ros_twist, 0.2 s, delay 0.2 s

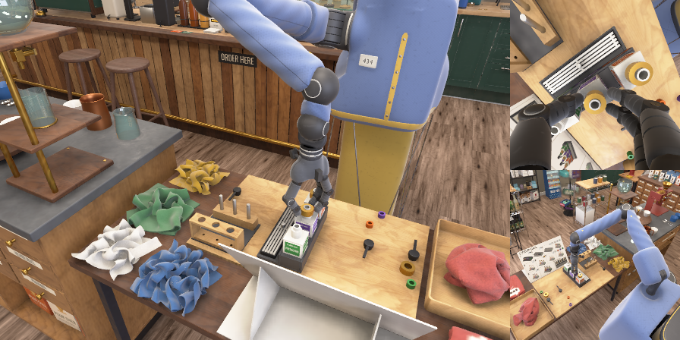R 717 -66 141, -1 0 -100, -80 60 1, 38, tips 0 -31 177, 15 30 178, -15 30 178. Base. Camera 1486 165 803, -74 -38 -56, -45 89 -1

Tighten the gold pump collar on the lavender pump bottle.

twist: {linear: {x: 0.004, y: 0.005, z: 0.002}, angular: {x: 0.00, y: 0.01, z: 1.86}}
gripper: {position: 0.038}
thumb: {thumb_x: 0.000, thumb_y: 0.000, thumb_z: 0.000}
index: {index_x: 0.000, index_y: 0.000, index_z: 0.000}
middle: {middle_x: 0.000, middle_y: 0.000, middle_z: 0.000}
cmd_vel: {linear: {x: 0.000, y: 0.000}, angular: {z: 0.00}}
